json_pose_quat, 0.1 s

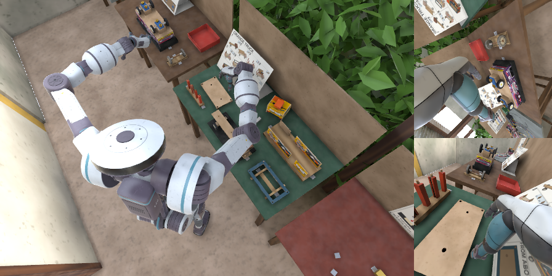R 863 -83 60, -18 16 -97, 68 73 0, 71, tips 21 -4 153, 21 120 155, 9 54 93. L 919 507 305, 77 56 -29, -42 80 44, 71, tips 22 4 153, 21 -120 155, 9 -54 93. Base. Camera -184 -426 1574, 37 20 -91, 30 -95 -9
{"right": {"position": [0.863, -0.083, 0.060], "rotation": [0.112, -0.362, -0.924, -0.041], "gripper": 0.071, "thumb": [0.021, -0.004, 0.153], "index": [0.021, 0.120, 0.155], "middle": [0.009, 0.054, 0.093]}, "left": {"position": [0.919, 0.507, 0.305], "rotation": [0.506, -0.061, 0.801, 0.314], "gripper": 0.071, "thumb": [0.022, 0.004, 0.153], "index": [0.021, -0.120, 0.155], "middle": [0.009, -0.054, 0.093]}, "base": [0.000, 0.000, 0.000]}

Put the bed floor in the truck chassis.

{"right": {"position": [0.863, -0.083, 0.061], "rotation": [0.111, -0.363, -0.924, -0.041]}, "left": {"position": [0.918, 0.460, 0.284], "rotation": [0.451, -0.043, 0.843, 0.292], "thumb": [0.021, 0.005, 0.153]}}
